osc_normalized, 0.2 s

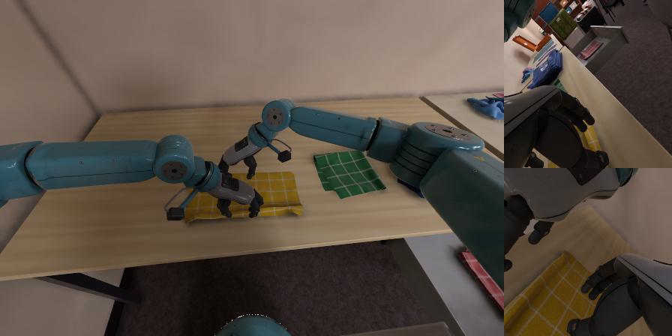R 512 -5 889, 0 -1 -100, 2 100 -1, 41, tips 15 18 124, 22 75 126, 4 75 125. L 392 -1 890, 1 -2 -100, 2 100 -2, 42, tips 15 -18 124, 21 -75 125, 4 -75 125. Base. Head -6 49. Camera 154 -7 1330, 66 -7 -75, -10 -99 0

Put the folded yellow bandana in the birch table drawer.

[0.000, 0.000, 0.000, 0.000, 0.000, 0.000, 0.13, 0.000, 0.000, 0.000, 0.000, 0.000, 0.000, 0.000, 0.000, 0.000, 0.000, 0.000, 0.000, 0.000, 0.000, 0.000, 0.12, 0.000, 0.000, 0.000, 0.000, 0.000, 0.000, 0.000, 0.000, 0.000, 0.262, -0.049, 0.000, 0.000, 0.000]
